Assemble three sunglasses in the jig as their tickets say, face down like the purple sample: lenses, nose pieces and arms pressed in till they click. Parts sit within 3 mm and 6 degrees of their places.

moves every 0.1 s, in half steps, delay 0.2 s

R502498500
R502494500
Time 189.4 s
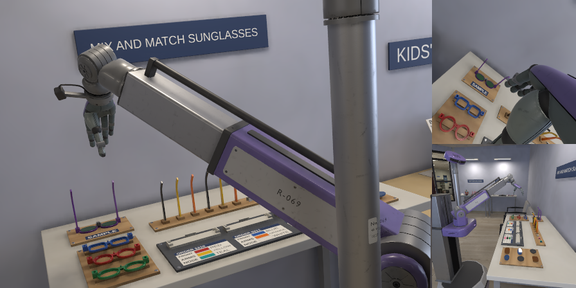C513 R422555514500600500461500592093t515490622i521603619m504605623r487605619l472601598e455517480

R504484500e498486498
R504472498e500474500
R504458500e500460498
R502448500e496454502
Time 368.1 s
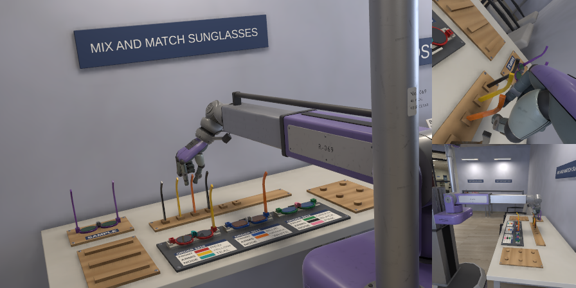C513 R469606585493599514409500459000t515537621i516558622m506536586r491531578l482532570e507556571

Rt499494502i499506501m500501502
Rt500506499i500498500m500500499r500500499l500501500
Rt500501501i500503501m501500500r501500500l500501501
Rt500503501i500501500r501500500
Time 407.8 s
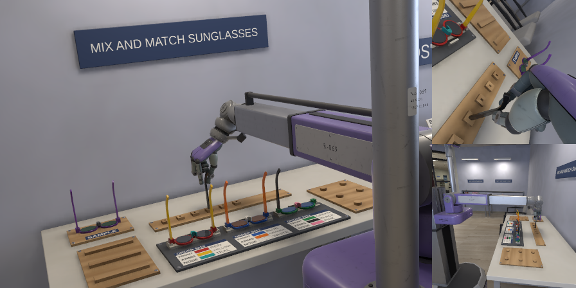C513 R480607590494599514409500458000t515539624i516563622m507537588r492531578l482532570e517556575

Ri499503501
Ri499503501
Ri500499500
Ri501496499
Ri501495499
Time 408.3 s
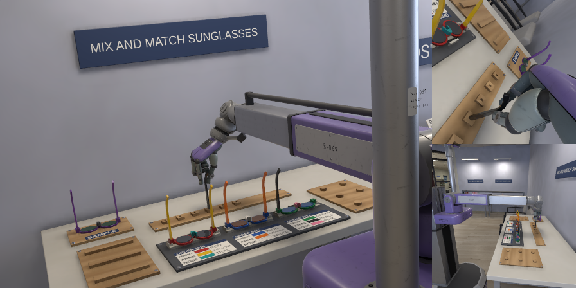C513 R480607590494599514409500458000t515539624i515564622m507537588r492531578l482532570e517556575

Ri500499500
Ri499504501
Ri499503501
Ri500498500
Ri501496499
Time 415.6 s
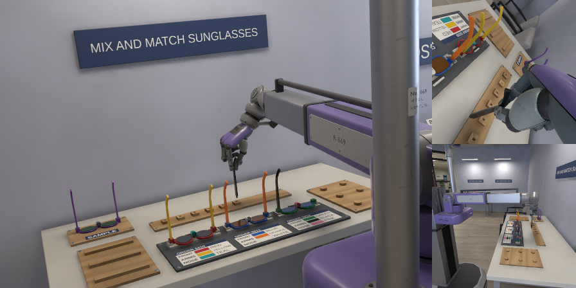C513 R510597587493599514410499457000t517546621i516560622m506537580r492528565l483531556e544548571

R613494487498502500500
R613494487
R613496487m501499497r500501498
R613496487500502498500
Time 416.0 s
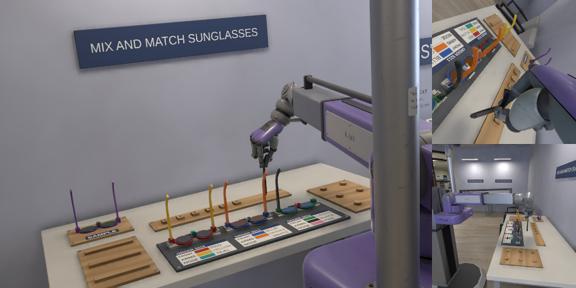C513 R537596584492599514409499459000t516546621i516560622m506537577r492528565l483531556e564548567

R607498489
R599502488
R575516492
R551528494
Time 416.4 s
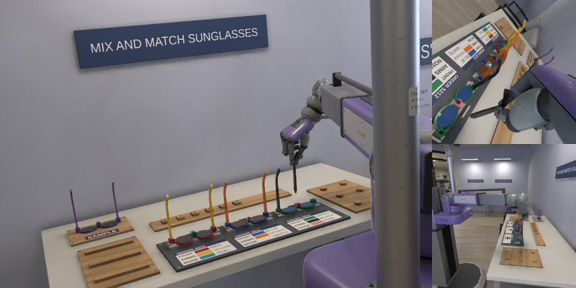C513 R558596581493599514409499459000t516546621i516560622m507537576r492529564l483531556e583547564

R526522496
hold
hold
hold
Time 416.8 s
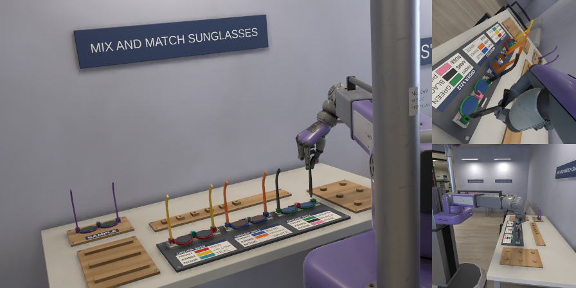C513 R563600581493599514409499459000t516546621i516560622m507537576r492529564l483531556e589551563

hold
hold
R498498500
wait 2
R500500498
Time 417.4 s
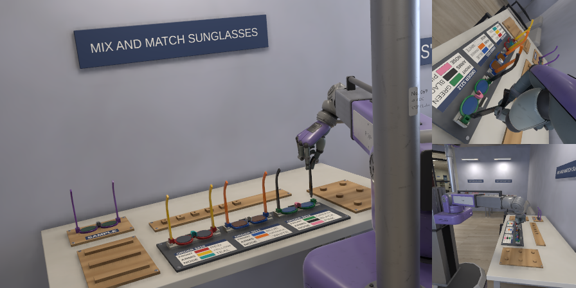C513 R563600581493599514409500459000t516546621i516560622m507537576r492529564l483531556e589551564

hold
R502498498
R508498497
R512500497
R510502497t502525486i505473489m500499497
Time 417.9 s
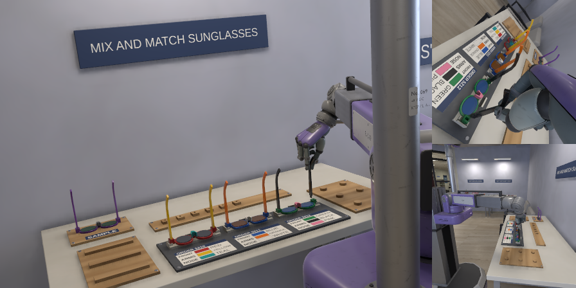C513 R563600581493599514409500459000t516546621i516560622m507537576r492529564l483531556e589551563

R504502498
R502502498
R500504498
R500506498
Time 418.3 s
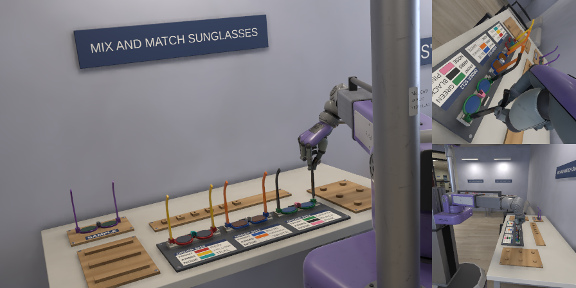C513 R565601581493599514409500459000t516546622i516560622m506536575r492529564l483531556e590552563

R500508498
R500506500498496500500m500498498
R500502502498492500500
R500498502498492500500
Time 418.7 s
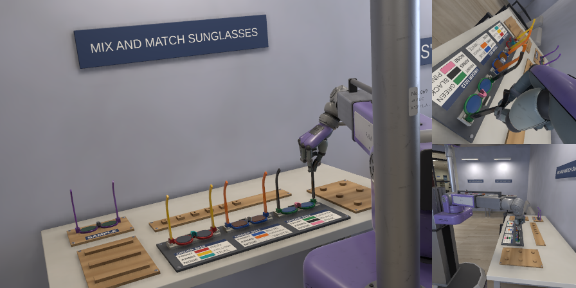C513 R565603581493599514409500459000t516546622i516559622m506536575r492529564l483531556e590553564

R500498500
Rm501499497
hold
R502498498500502498500
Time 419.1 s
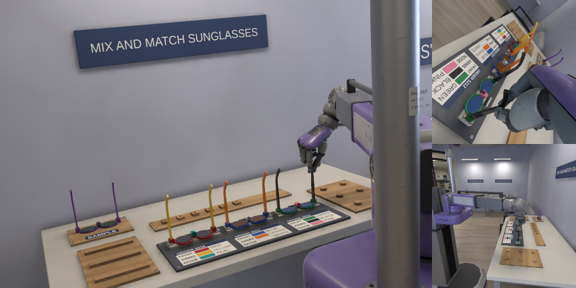C513 R564603581493599512411499455000t516546622i516559622m506535574r492529564l483531556e590553566

R500500500498508498500
R498502502496512500500
R500510500498510500500
R502516498
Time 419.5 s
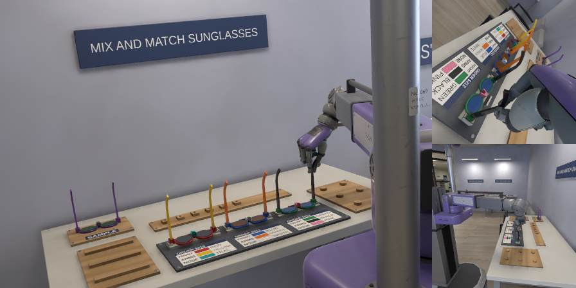C513 R564603581494599511409499460000t516546622i516559622m507535573r492529564l483531556e590554565

R502516498
hold
hold
R500510500t501515493i502485495m500499499r500500499
R500508500t500501500i500499500m500500499r500500499
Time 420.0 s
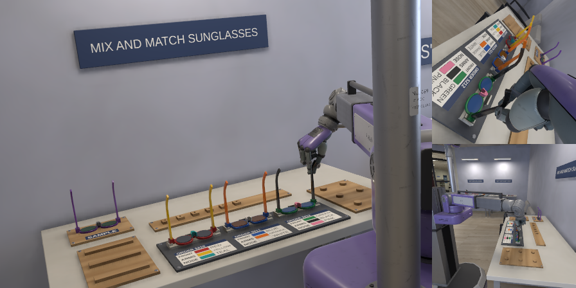C513 R564604581494599511408499462000t515546621i516560622m507535573r492529564l483531556e590554565

R500504500t500499500i500501500m501500500r499500500
R500502500m501500500r499500500
R500496500t500499500m500500499r500500499
R500492500i500501500r500500499
R497490508t500496499i500504500
R493486517t500488500i499508501m500500506r500501505l500500506
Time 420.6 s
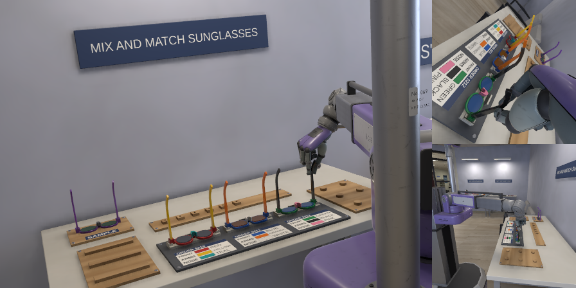C513 R564604582495599511408499461000t516543622i516562622m507535573r492529564l483531556e590554565

R490472523t499487500m500500505r499501506l499500505
R490454521i499503500m500501510l499501509
R493440515i500499500r499500503l500500504
R495440508t500498500i500498500m499501506r500501503l500500506
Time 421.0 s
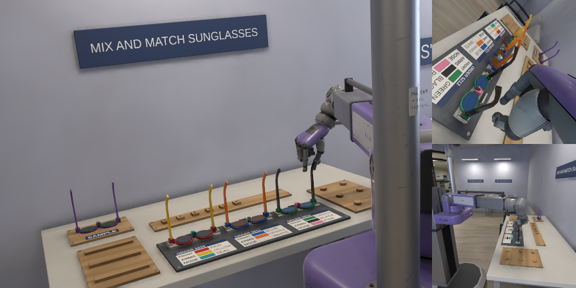C513 R563600585495599511408499461005t515532622i515569623m507535578r492530570l483531561e588549569

R498462502i500498500m499501503r500501503l500500505
R500486498i500498500r500501503
Rm500500501r500501503
Rl501501502
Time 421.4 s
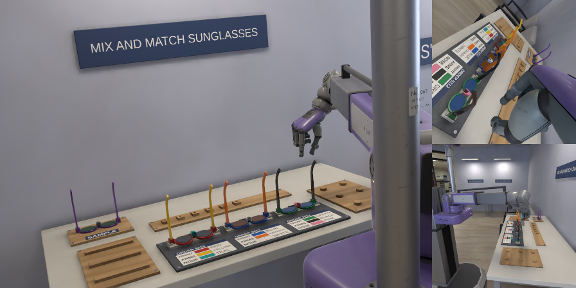C513 R562590587495599511408500462007t515529622i515567623m506536586r492531575l482531567e587542571

R500496502t500498500i500501500r500500502
R493486517t500494500i500505500l500501502
R483476533t500491500i500508500
R481472541i500507500
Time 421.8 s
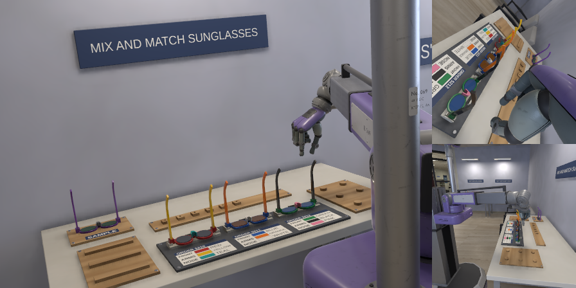C513 R561589589495599511408499461010t515527622i515568623m506536586r492531578l482532570e587542572

R483476535
R492484519
hold
hold
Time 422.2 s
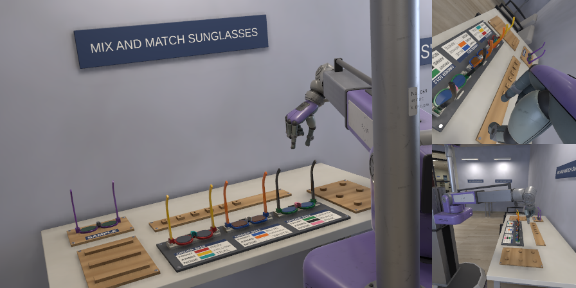C513 R558585596495599511408499461020t515520622i515574623m506536586r492531578l482532570e584538579

hold
R500498498
hold
hold
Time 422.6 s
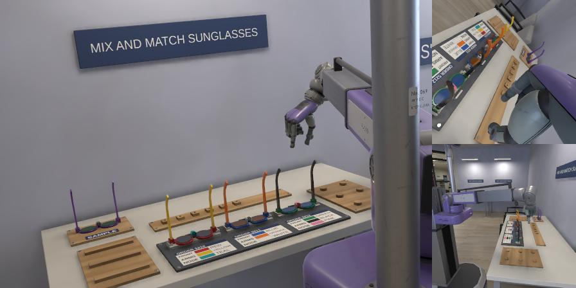C513 R558585596495599511408499461020t515520622i515575623m506536586r492531578l482532570e584538579

hold
hold
hold
hold
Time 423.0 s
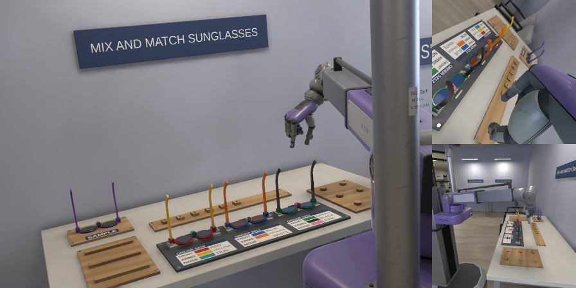C513 R558585596495599511408499461020t515520622i515575623m506536586r492531578l482532570e584538579

hold
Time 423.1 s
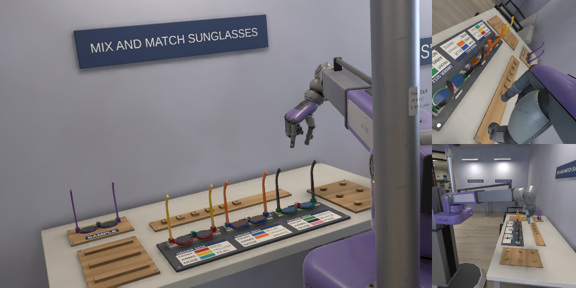C513 R558585596495599511408499461020t515520622i515575623m506536586r492531578l482532570e584538579

hold
hold
hold
hold
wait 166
done
